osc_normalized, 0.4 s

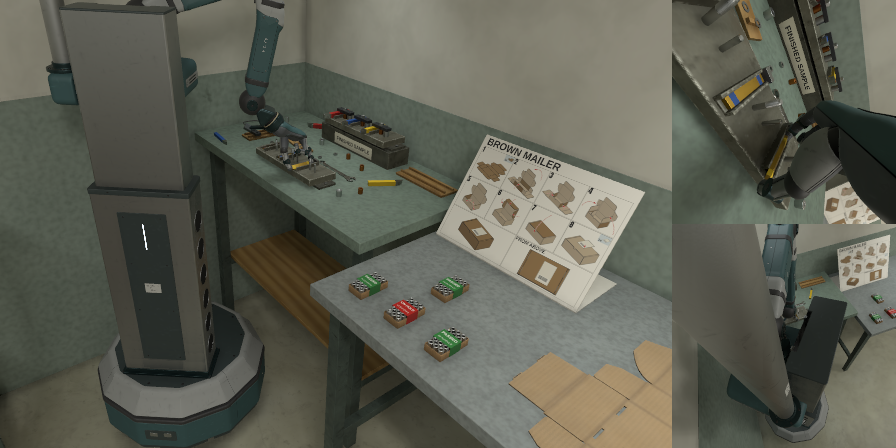R 121 -400 895, -33 -29 -90, 65 -76 1, 43, tips 15 8 124, 15 87 125, 6 45 62. Base. Camera -1365 -533 1536, 87 1 -50, 3 -100 4

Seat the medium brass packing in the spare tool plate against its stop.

[0.001, 0.000, 0.098, 0.000, 0.000, 0.000, 0.42, 0.000, 0.000, 0.000, 0.000, 0.000, 0.000, 0.000, 0.000, 0.000, 0.000, 0.000, 0.000]
